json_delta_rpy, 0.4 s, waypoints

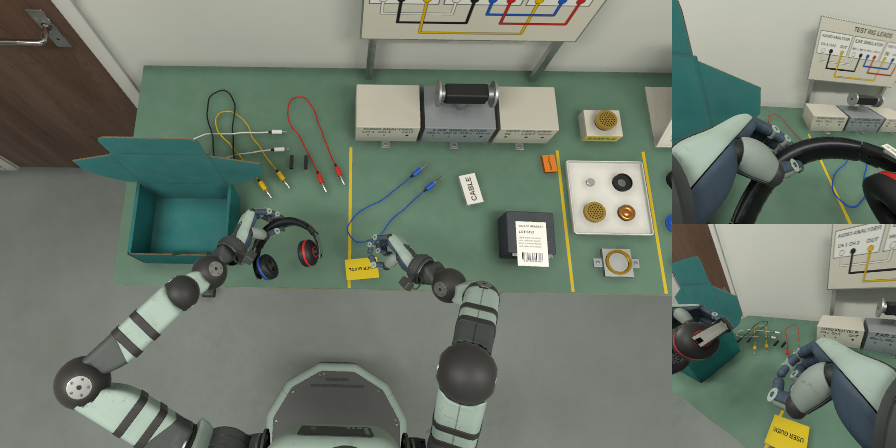R 499 -62 190, -8 81 -58, 100 9 -2, 0, tips 15 29 91, 16 43 92, 5 36 62, -9 34 56. L 563 142 205, 22 -80 -56, -96 -26 0, 12, tips 12 -24 104, 18 -48 105, 3 -48 105, -11 -46 102. Base. Camera 266 -1 1260, 27 1 -96, 3 -100 0

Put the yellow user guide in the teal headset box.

{"right": {"position": {"x": -0.9, "y": 0.6, "z": -71.3}, "rotation": {"roll": -14.6, "pitch": -1.4, "yaw": 1.8}, "grip": 0.27, "thumb": {"thumb_x": -1.1, "thumb_y": -14.6, "thumb_z": -0.1}, "index": {"index_x": -2.6, "index_y": 22.4, "index_z": -1.0}, "middle": {"middle_x": 0.0, "middle_y": 0.0, "middle_z": 0.1}, "ring": {"ring_x": 0.0, "ring_y": 0.0, "ring_z": 0.1}}, "left": {"position": {"x": 0.1, "y": 0.7, "z": 0.0}, "rotation": {"roll": 0.0, "pitch": 0.1, "yaw": 0.0}, "grip": 0.00, "thumb": {"thumb_x": 4.6, "thumb_y": -34.9, "thumb_z": -17.9}, "index": {"index_x": -2.3, "index_y": 19.7, "index_z": -9.8}, "middle": {"middle_x": 0.4, "middle_y": 8.1, "middle_z": -3.9}, "ring": {"ring_x": 1.5, "ring_y": 6.0, "ring_z": -2.4}}}
